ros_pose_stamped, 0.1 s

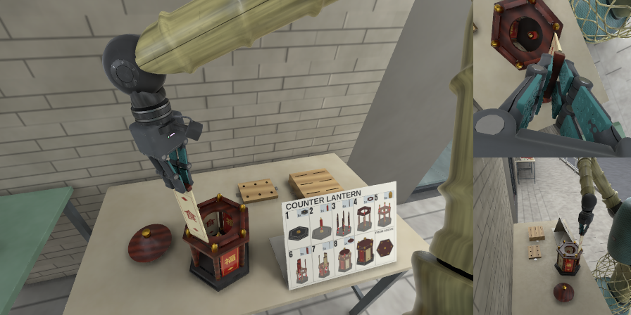R 483 15 451, -5 -10 -99, -69 73 -3, 11. Base. Head -15 37. Camera 134 -23 763, 77 -21 -61, -26 -97 0
pose: {position: {x: 0.4826, y: 0.0150, z: 0.4513}, orientation: {x: 0.369, y: -0.928, z: 0.036, w: 0.043}}
gripper: {position: 0.0115}
base: {forward: 0.0000, left: 0.0000, turn_left: 0.000}
head: {pan: -0.262, tilt: 0.654}

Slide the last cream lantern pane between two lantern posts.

pose: {position: {x: 0.4728, y: 0.0008, z: 0.4522}, orientation: {x: 0.369, y: -0.929, z: 0.015, w: 0.011}}
gripper: {position: 0.0000}
base: {forward: -0.0001, left: 0.0000, turn_left: 0.000}
